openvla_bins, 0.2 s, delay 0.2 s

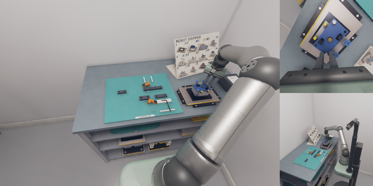R 459 -71 801, 0 66 75, -78 -47 41, 16. Base. Head -9 49. Camera 660, 0 -66 -75

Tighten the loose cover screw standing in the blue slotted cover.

128 128 128 128 128 128 0 128 128 128 128 128
